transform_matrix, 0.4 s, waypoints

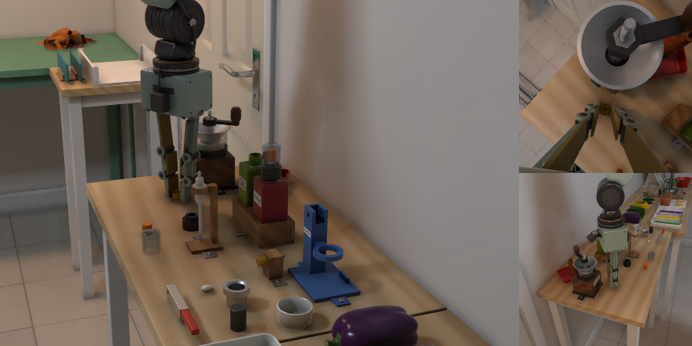R 720 298 27, 0 0 -100, 58 -81 0, 27. Camera 334 -1184 629, 33 88 -35, 94 -35 1
matrix: 0.814 0.581 0.000 0.720 0.581 -0.814 0.000 0.298 0.000 0.000 -1.000 0.027; gripper: 0.027

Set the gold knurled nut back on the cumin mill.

matrix: 0.611 0.792 0.001 0.728 0.792 -0.611 -0.004 0.303 -0.002 0.003 -1.000 0.160; gripper: 0.000
